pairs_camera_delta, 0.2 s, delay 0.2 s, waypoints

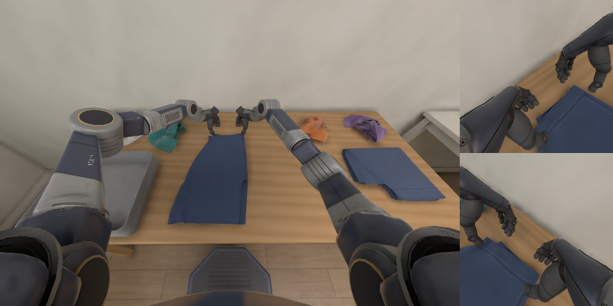R 55 -127 808, -25 65 72, -26 -76 59, 55, tips 15 12 124, 21 82 126, 4 82 125, -13 83 122, -27 84 109. L -74 -125 806, 25 65 72, -25 76 -60, 55, tips 15 -12 124, 21 -82 125, 4 -82 125, -13 -83 122, -28 -84 109. Base. Head 0 52. Camera 1435, 0 -62 -79

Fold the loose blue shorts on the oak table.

R: position x=-1 y=+2 z=+4 grip=+6 thumb thumb_x=+0 thumb_y=-6 thumb_z=+0 index index_x=+0 index_y=+5 index_z=+0 middle middle_x=+0 middle_y=+5 middle_z=+0 ring ring_x=+0 ring_y=+5 ring_z=+0 little little_x=+0 little_y=+5 little_z=+0 | L: position x=+1 y=+1 z=+4 rotation rx=+0.1 ry=+0.2 rz=+0.6 grip=+5 thumb thumb_x=+0 thumb_y=+5 thumb_z=+0 index index_x=+0 index_y=-5 index_z=+0 middle middle_x=+0 middle_y=-5 middle_z=+0 ring ring_x=+0 ring_y=-5 ring_z=+0 little little_x=+0 little_y=-5 little_z=+0 | base forward=+0 left=-1 turn_left=+0.1 | head pan=+0.1 tilt=+0.0
